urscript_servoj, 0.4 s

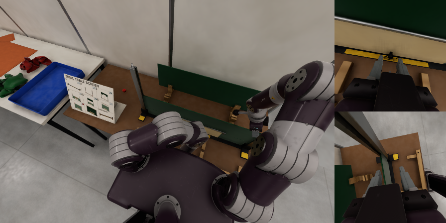R joints 5 37 2 120 123 -33 -43, 413 -321 1044, -1 -46 -89, -100 1 0, 52. L joints -53 68 58 62 48 -59 7, 395 -13 786, 81 -1 -59, -1 -100 0, 40. Torso joints 829. Base. Camera 5 22 1689, 47 18 -86, 35 -93 0
servoj([0.0805, 0.6436, 0.0303, 2.0881, 2.1536, -0.5804, -0.7457]) # right
rq_move(115) # right
servoj([-0.9168, 1.1872, 1.0133, 1.0802, 0.8389, -1.0337, 0.1302]) # left
rq_move(147) # left
set_torso([0.829])
set_base([0.000, 0.000, 0.0000])

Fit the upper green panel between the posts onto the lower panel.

servoj([0.0796, 0.6436, 0.0305, 2.0881, 2.1535, -0.5807, -0.7448]) # right
servoj([-0.9087, 0.8829, 1.1049, 1.3291, 0.7992, -0.9239, 0.2322]) # left
set_base([0.000, 0.000, -0.0004])
